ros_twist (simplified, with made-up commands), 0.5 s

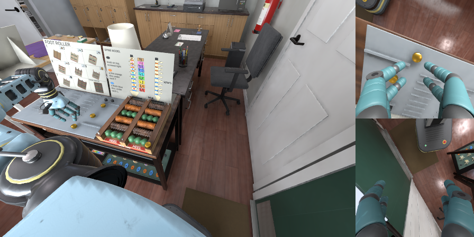R 316 -300 264, 0 0 -100, 16 99 0, 112, tips 19 -66 131, 19 66 131, -19 66 131, -19 -66 131. L 178 738 73, -1 -1 -100, -61 79 0, 36, tips 18 26 131, 19 -26 131, -19 -26 131, -19 26 131. Base. Head 33 49. Camera 117 44 550, 55 36 -75, 55 -84 0

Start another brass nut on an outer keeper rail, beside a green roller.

right_twist: {linear: {x: 0.000, y: 0.000, z: 0.000}, angular: {x: 0.00, y: 0.00, z: 0.00}}
right_gripper: {position: 0.112}
right_thumb: {thumb_x: 0.000, thumb_y: 0.000, thumb_z: 0.000}
right_index: {index_x: 0.000, index_y: 0.000, index_z: 0.000}
right_middle: {middle_x: 0.000, middle_y: 0.000, middle_z: 0.000}
right_ring: {ring_x: 0.000, ring_y: 0.000, ring_z: 0.000}
left_twist: {linear: {x: -0.001, y: 0.002, z: -0.019}, angular: {x: 0.00, y: -0.01, z: 0.00}}
left_gripper: {position: 0.036}
left_thumb: {thumb_x: 0.000, thumb_y: 0.000, thumb_z: 0.000}
left_index: {index_x: 0.000, index_y: 0.000, index_z: 0.000}
left_middle: {middle_x: 0.000, middle_y: 0.000, middle_z: 0.000}
left_ring: {ring_x: 0.000, ring_y: 0.000, ring_z: 0.000}
cmd_vel: {linear: {x: 0.000, y: 0.000}, angular: {z: 0.000}}
head: {pan: 0.00, tilt: 0.00}
